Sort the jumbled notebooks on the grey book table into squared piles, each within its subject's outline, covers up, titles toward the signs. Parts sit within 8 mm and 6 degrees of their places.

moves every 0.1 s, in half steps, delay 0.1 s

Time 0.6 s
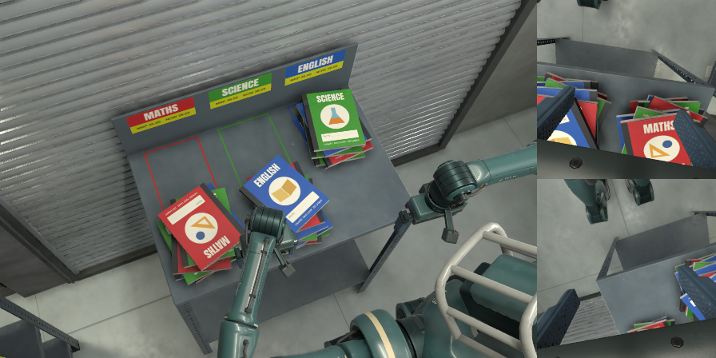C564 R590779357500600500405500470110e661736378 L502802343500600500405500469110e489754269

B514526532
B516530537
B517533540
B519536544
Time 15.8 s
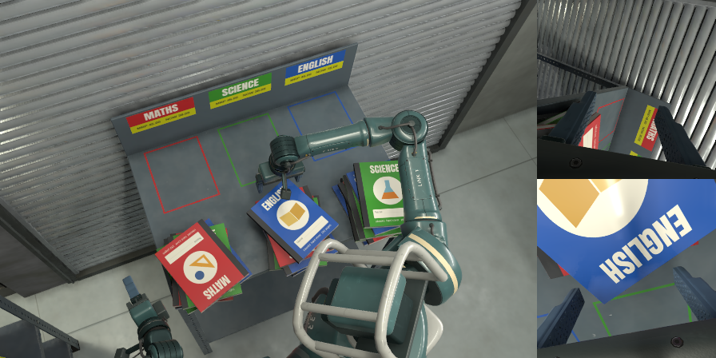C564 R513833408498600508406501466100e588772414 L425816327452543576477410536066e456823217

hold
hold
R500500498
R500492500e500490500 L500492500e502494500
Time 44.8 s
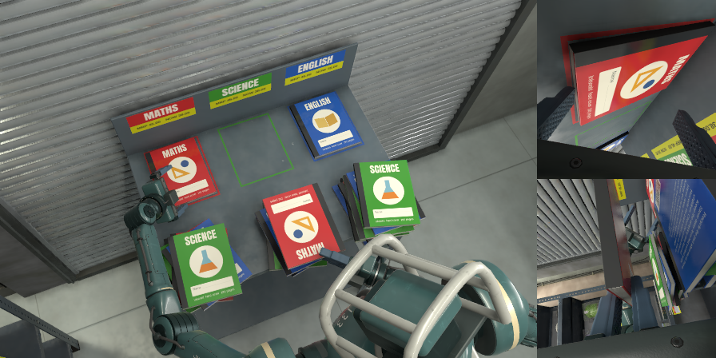C564 R538819353407500538500600500012e660822309 L441843408527566570465438571110e454803300

hold
R500498500502500502500
hold
L498502500
hold
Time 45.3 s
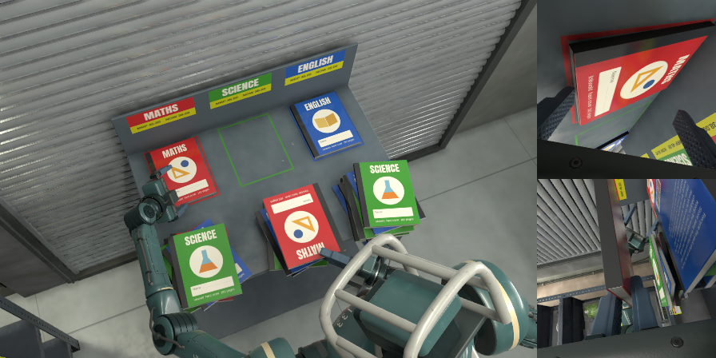C564 R538819353407499538500600501012e660822309 L441843408527566570465438571110e454803300

hold
hold
R500488502514482504500 L504488500492496514460
R502478504524462506500 L510476500484492528460
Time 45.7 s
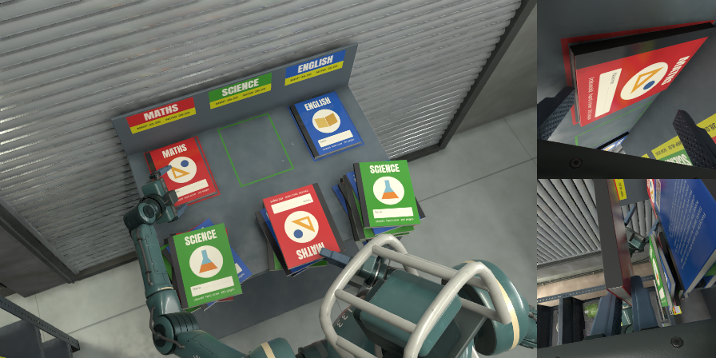C564 R538819352407499536499600502012e660822309 L441844408526567570466439571110e454803300

R508474508526448506500 L514468500484488538460
R512474510524440506500 L520464496489482546460
R518476512516434504500 L522456492505478552460
R522480514506432498500 L526452488521478554460
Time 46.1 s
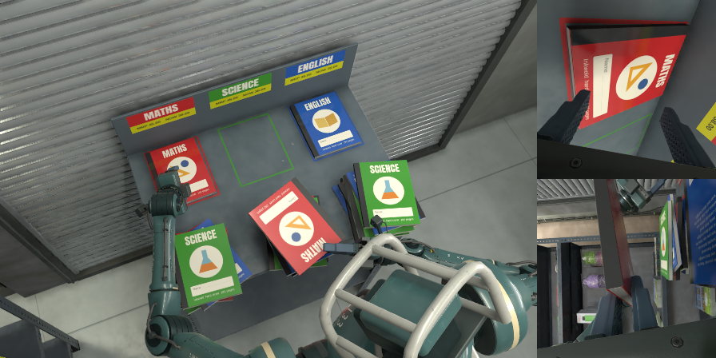C564 R540814354400492495491598517012e666812332 L444836407496576565477436574074e451801298

R524486514496436492500 L532450484539486550466
R524492516486440486500 L536444480551496545500
R522496514484450482500 L540444474558512541500
R520498512486460482500 L544444471560528537500
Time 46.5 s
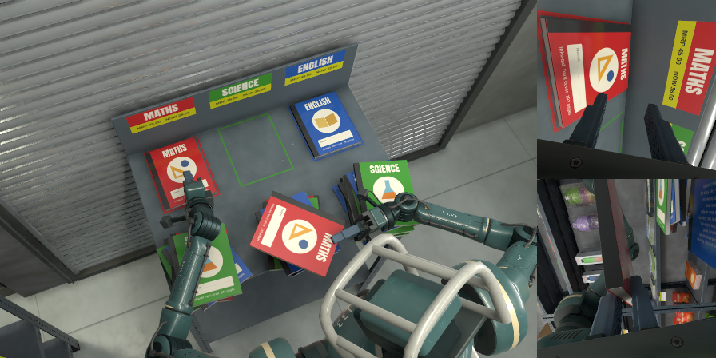C564 R545812358413498450494600507012e661802352 L452824404469546583500413548038e451807288

R512498506490478490500 L548448467554548531500
L550454463548562529500
L554462457540574522500
L557474453530582514500
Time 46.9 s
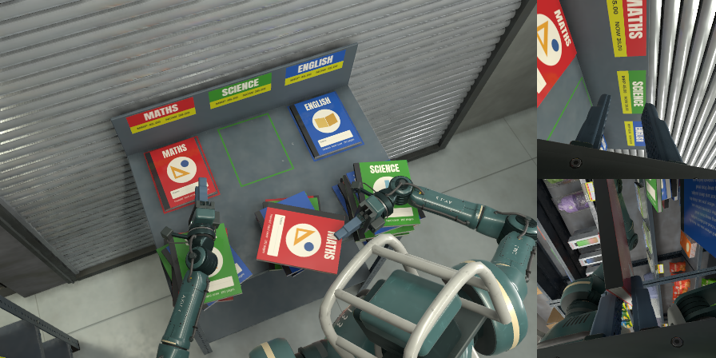C564 R547812359421501438501600501012e656800359 L463814396498506600530405506036e450811269

L557480449520588504500
L557486443512590494500
L557492439500592486500
L559500439488592482500
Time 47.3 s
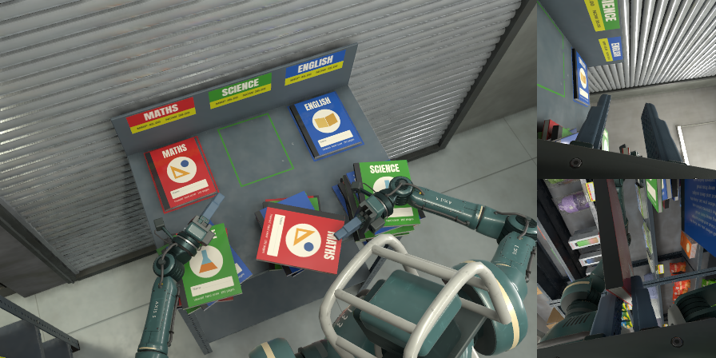C564 R547812359421501439500600501012e657800359 L476810384559493580523406476036e444803265

R500500500498498502500 L559506443474588486500
L561510449466582490500
R500498500500500502500 L560510461466570496500
L562508471468558502500
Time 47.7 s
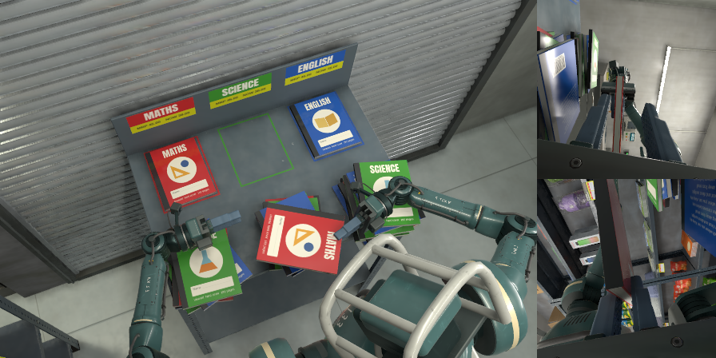C564 R547813359422500438500600500012e656800359 L489812372595496531500401489036e442798279

L562504487480534504500
L562500501
L558500505500502500500
L552500507500500500464
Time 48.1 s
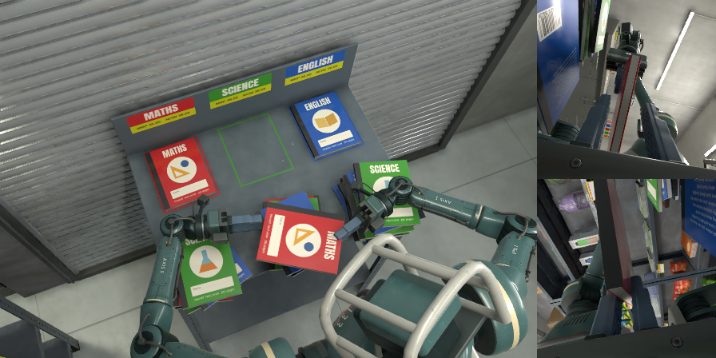C564 R547812359421501438500600501012e656800359 L503813370599501511500400501036e445798290

L538500506
L524500504
L510500502
L504498500
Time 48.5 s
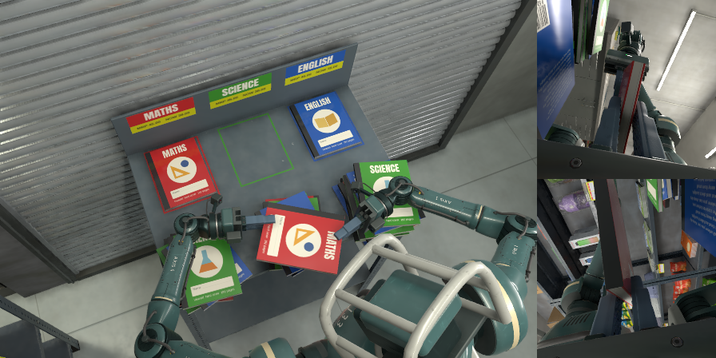C564 R547812359421500438500600501012e656800359 L510813371599501511501400501012e447799291

hold
L502500500
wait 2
R500500500500500500528 L500500500
R502498502 L500498500
R506498506 L498498500
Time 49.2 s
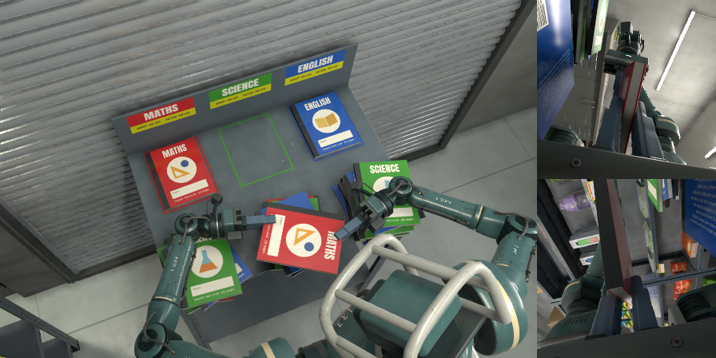C564 R547812359421500438500600501014e656800359 L510813371599500511500400501012e447799291

R512500510 L494496498
R526502520 L490498492
R536502528500504500526 L482498490500496498500
R526500532496518496500 L468498502504480494500
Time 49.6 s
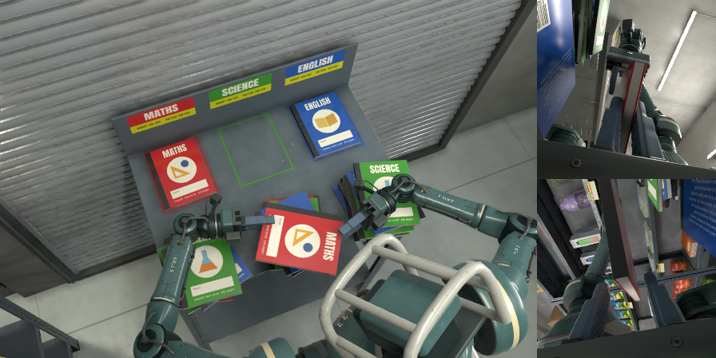C564 R550812361421500438500600501040e658799358 L509813370599501511501400501012e446799290

R506502530492532492500 L452496517508460492500e483500446
R486502528490546488500 L438496533510442494500
R472506528488556484500 L427496545510430496500
R462508530488562484500 L419498553508422500500
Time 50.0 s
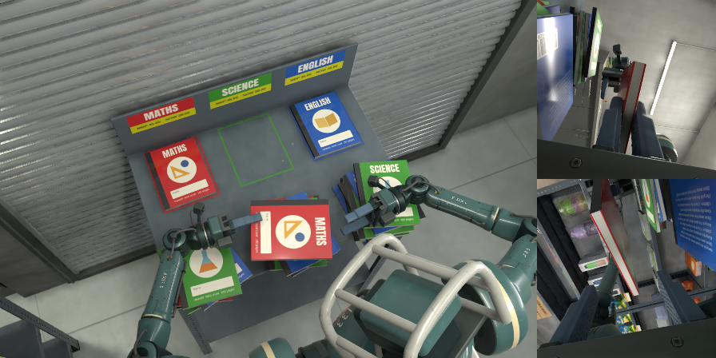C564 R552813368410502457505600496066e665795354 L499813373593497538499400495012e443799279

R454510531486566484500 L411500559504416504500
R446512529486564486500 L407504561498414508500
R440514529488562490500 L405508561494412506500
R438516529494556490500 L403512559490412504500
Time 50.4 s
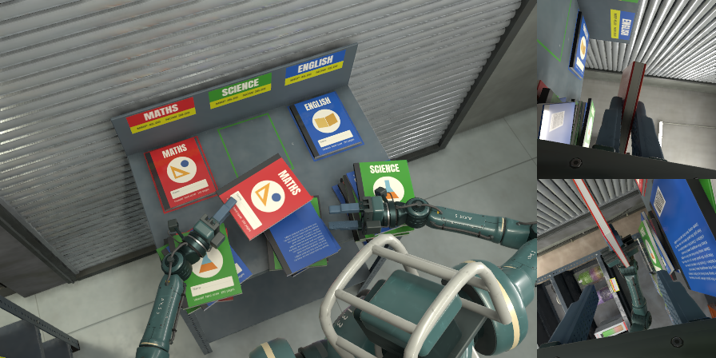C564 R542815374401512501511598482066e667794352 L481813386554499584507400494012e443802266

R438520529498550484500 L403514555484412500500
R442524527504540474500 L405516549480414496500
R444528525508532466500 L412520543476418492500
R450532523510522464500 L420524537472426490500
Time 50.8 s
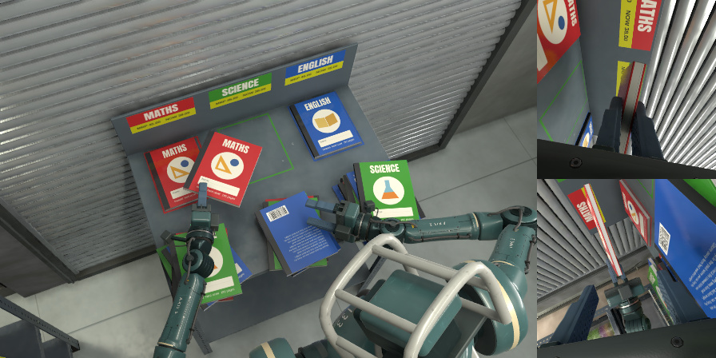C564 R529819380409523536514596476066e653795365 L460817397491511599508401512012e450811270

R458530520510514466500 L430526531468434488500
R476518512508506478500 L444528525468448488500
R492504504 L458528522472462490500
L478516514484478494500
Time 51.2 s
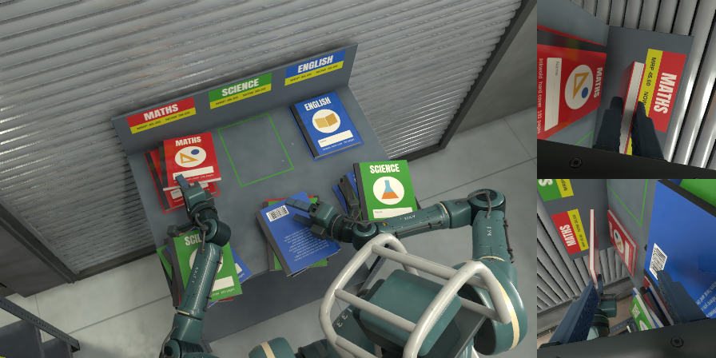C564 R520824384421539548533592480066e636794373 L444824404447536577489407536012e458814289

hold
L500498500
hold
R500502496 L500500502
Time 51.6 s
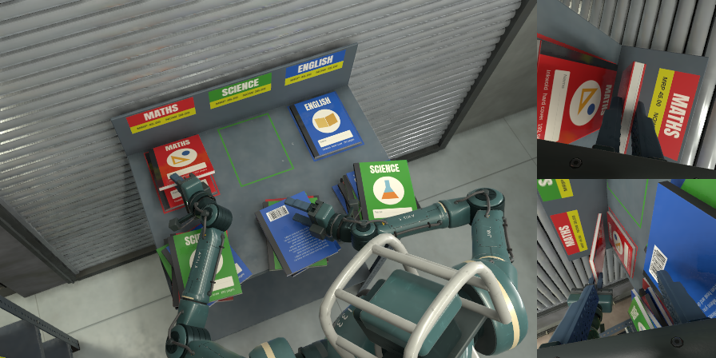C564 R520824384421539548534592481066e636794373 L441826405441543569483411542012e460813295

R504506482 L498514508502498502500
R510512462 L496528512
R515516454498502500500 L496528508502498500500
R512518456 L498516504502498500512
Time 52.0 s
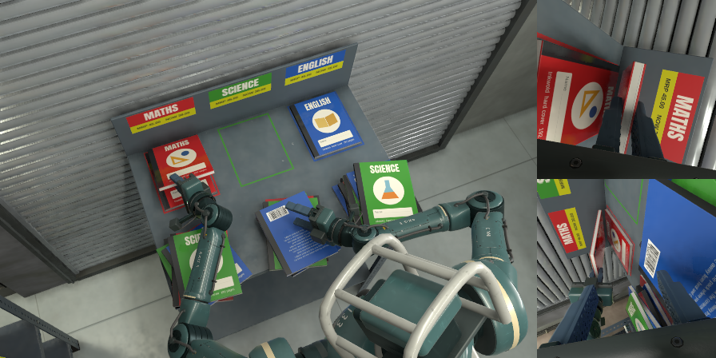C564 R521825380421539548533592481066e637796372 L441829407440542568483410541012e462814296

R506520472
R504520488 L502500500502500500514
R510512492 L498496500498500500500
R518506486 L498494502496500498510
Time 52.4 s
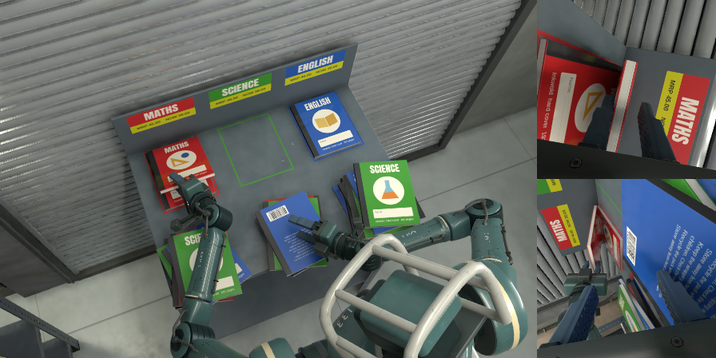C564 R523829374422539548533592480065e637801369 L441831407440542568483410540028e463814296

R530506476 L500500500496500498500
R536506470 L502510496494500498516
R532506476 L502516494490500496500
R524504482 L502520496484500494520
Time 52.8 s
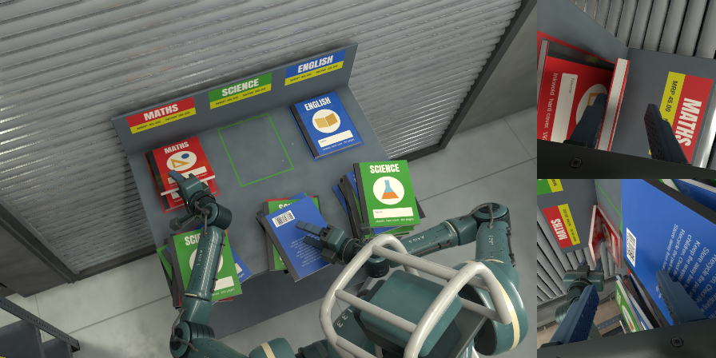C564 R528829369421538548533592480065e642801367 L440832407440545567482412543047e463814297

R516494488 L502524498480500492500
R516484486500500500492 L502526500478500490519
R542480462506496512500 L500520500484500492500
R571488437512490522478 L500514500490500496519
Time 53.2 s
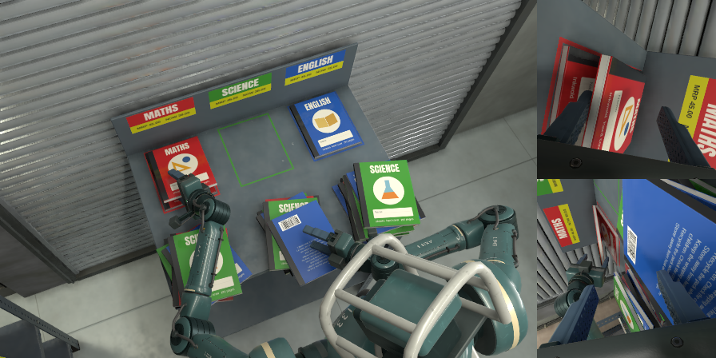C564 R532828366421538548533592480065e646801365 L441837406443557560477419555076e463812300

R583502425514488526500e601488427 L500504500
R579512429514490526500e585482431 L500496502
R565528441514490526487e561486443 L500498500496500498514
R544546459514490526500e528500464 L504502492490500494500
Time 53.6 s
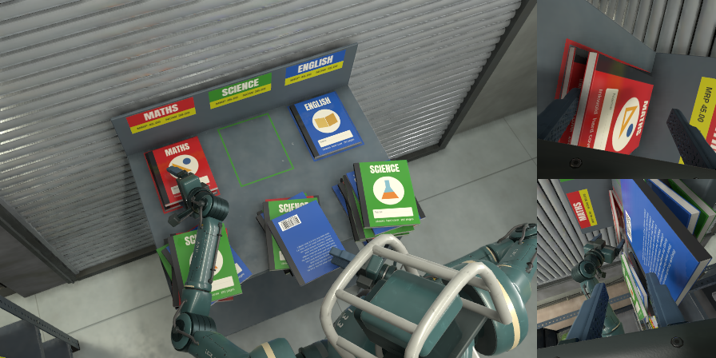C564 R548828352413520545517598490043e665799351 L441838407444560557476422558095e463811301

R522554476512488524500 L508504484486500494500
R498548492508490518500 L508504480490500496500
R474534510506496510500 L502502492494500498500
R450516521 L492504514
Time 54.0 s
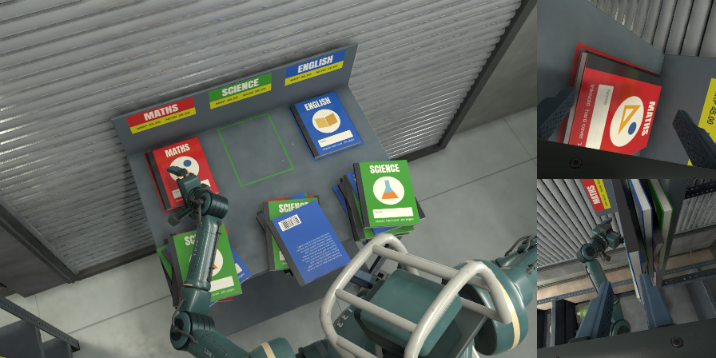C564 R554838346408502540501600499030e666801346 L442839404446566552473428564109e463811301

R448502525500500500470 L490500524
R464500518 L496500514
R484500508
R494500502 L500500500
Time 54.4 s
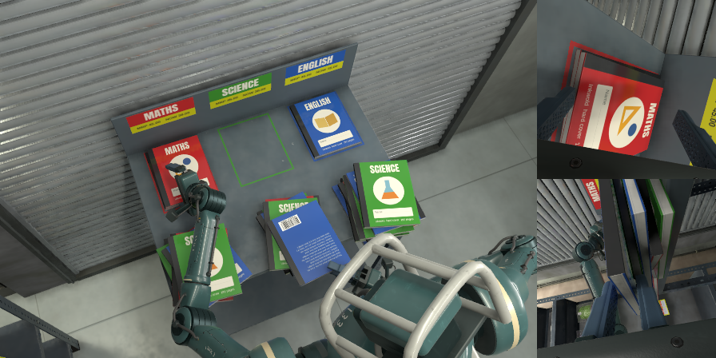C564 R545840350408500539500600500018e660807348 L440839407447567551473429565109e463809304

R498494500
R500484500
R496464502
R490442504
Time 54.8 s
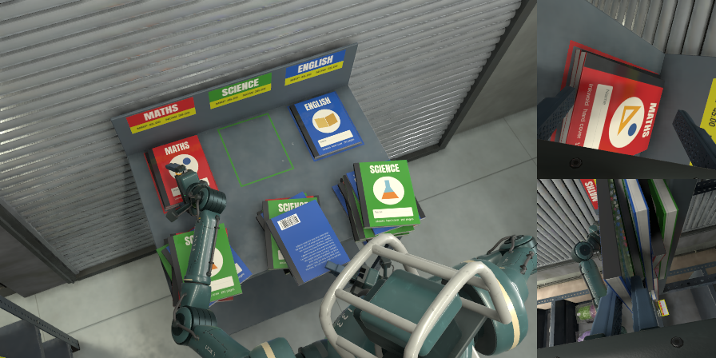C564 R544839350408501539500600499012e660807349 L440839407447567551473429565109e464809304

R482430506
R478428510
R480446510e492494518
R490474504
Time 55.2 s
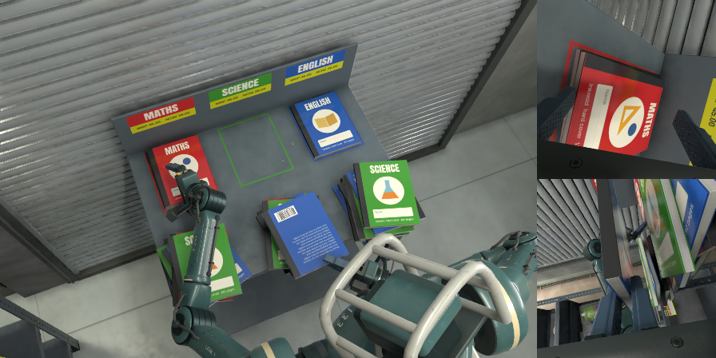C564 R540826352408501539501600499012e660804350 L440839407447567551473429565109e464809304

R498492500
R500498498502500502500
hold
R500500500
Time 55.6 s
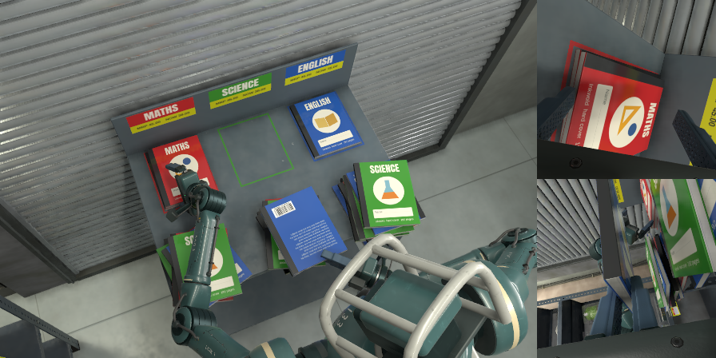C564 R539822352408501539500600499012e660804352 L441839407447567551473429565109e463809304

R502494508494502504500 L498484496508492498460
R506482522484504508500 L496456488522480494460
R510470536472506514500 L494438468538472498460
R511464546460510520500 L497430442550470507465
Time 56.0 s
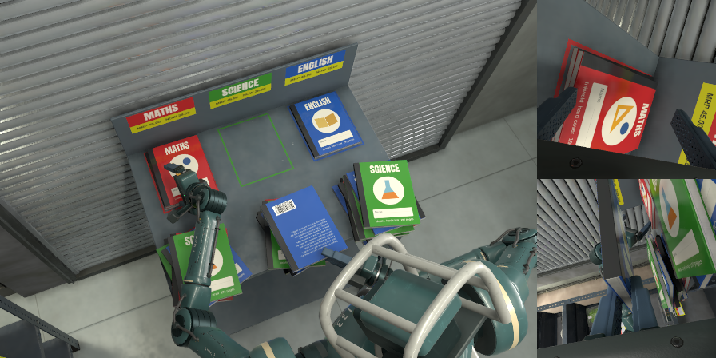C564 R540821354409501540498600493012e660803352 L440835406444564553467425557101e463810303

R513460554452514523500 L501436414558476515500
R513460564446518527500 L507444392562484521500
R513460572442520533500 L513454374562496523500
R513462578440524539500e500488510 L520460360558506523500
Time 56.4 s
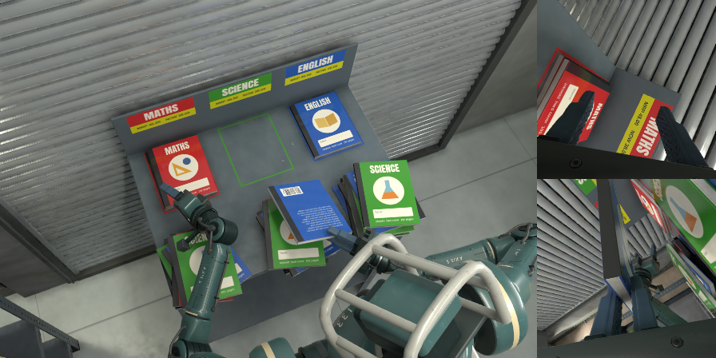C564 R543813366413503549480589459012e663799353 L440821389430535563468407516066e461818283

R515466582439530545500 L526466354550516523500
R515474584439532549500 L530472360538526518500
R513484586441534551500 L533480372524532514500
R513492584449536551500 L535486394510536512500e445370383
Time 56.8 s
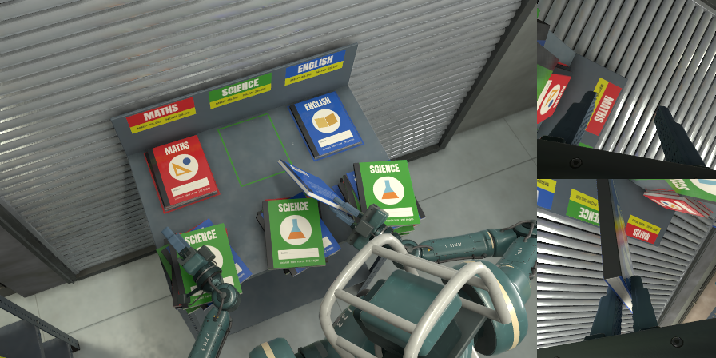C564 R546807384424504564446551433012e662798355 L445814359436500576481403484066e456814246

R513498580455536551500 L535492412500538510500
R511504568463532546500 L531498440494538508500
R509506556472528540500e466530500 L526502464492534506500
R507506550476526536500e466528500 L524504476490530506500
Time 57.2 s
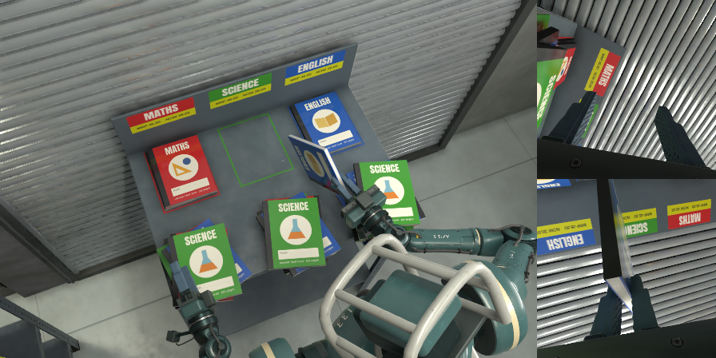C564 R548806401441504581419503441012e656806354 L452811339459494591483402486066e443783229

R507506552478528538500e462532498 L526506480486532508500e445358593
R509510558478532542500e450540491 L530510490480540510500e459354614
R511512566475538548500e438544489 L528512500472546514500e485366600
R513516570475544554500e424546491 L528516508466548516500
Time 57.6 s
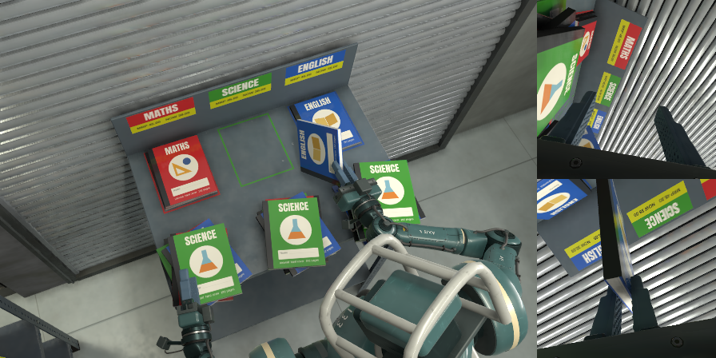C564 R550808413459506591413470462012e647813353 L458813335484503599486401501066e433754246

R513520576475550560500 L530524522462548518500
R513526582475556564500 L532532538460544518500
R511528582477558564500 L527538550466534514500e509468564
R509530576483556558500 L519534544478522508500
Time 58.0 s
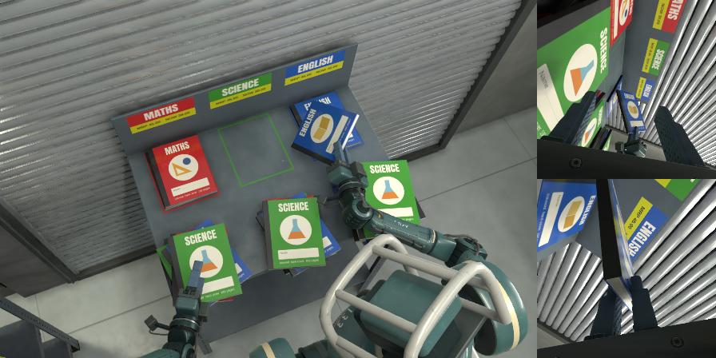C564 R553813430491514599429430503012e627822351 L465817340517530594504405530066e435733262

R509530568487552550500e398490513 L510520522
R507532558490546542500e412478519 L502504506
R503530546494538532500 L500498500500500500500
R502526534496526522500
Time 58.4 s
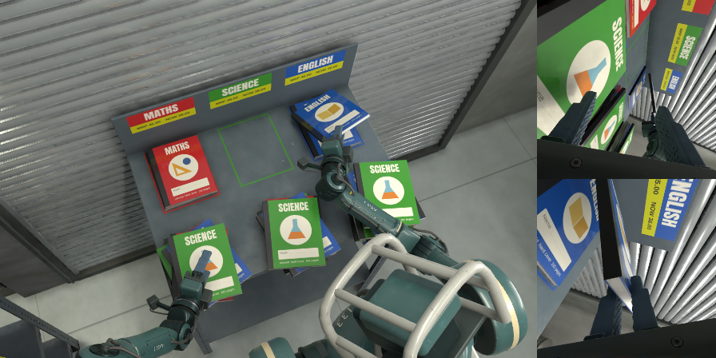C564 R555820445522528593468412534012e604821353 L467822346525540588510408539066e435733269

R500514518498512512500
hold
R500496500
hold
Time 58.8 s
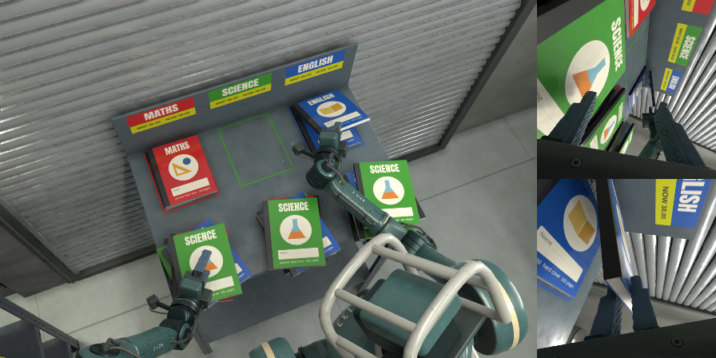C564 R555824450530534589482410540012e597819355 L467822346525540588510408539066e435733269

hold
hold
R498496502
hold
hold
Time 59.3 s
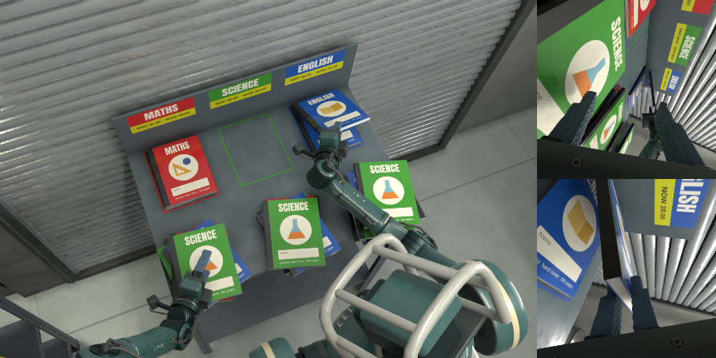C564 R555824450530533589481410540012e597819355 L467822346525540588510408539066e435733269

hold
R498514504 L494514516
R496530508504498500500 L490528530
R494530508 L492532522
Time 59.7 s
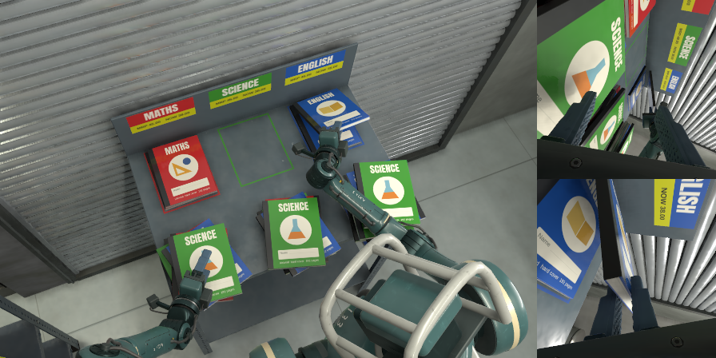C564 R555825450530533589482410540012e597818355 L467823347525540588510408538066e434734270

R498518504500500500512 L498522506
R500504500500500500500 L506510488
R500500500500500500511 L510508472e498500490
R500498502498500498500 L517508454e500498484
